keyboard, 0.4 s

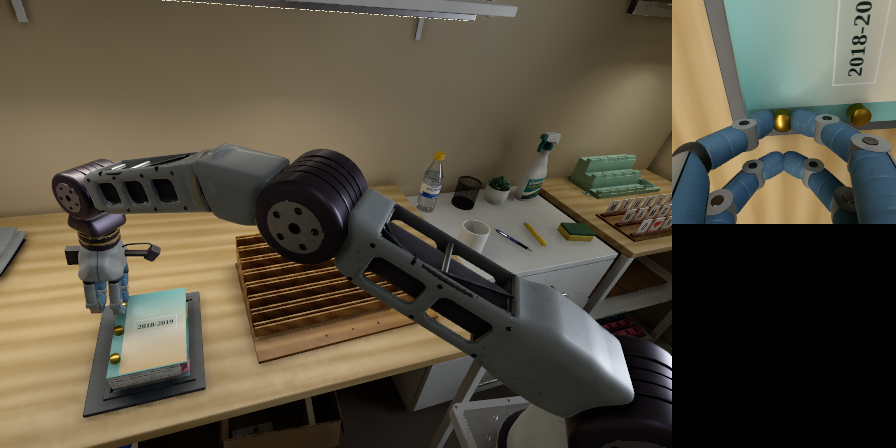R -371 584 496, -11 99 -4, 28 -1 -96, 10, tips 19 -14 146, 18 13 146, -18 4 146, -18 -6 146. Base. Camera 1458, 6 58 81, 100 -10 0

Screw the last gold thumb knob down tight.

> d4 w14 i1 e49 x10
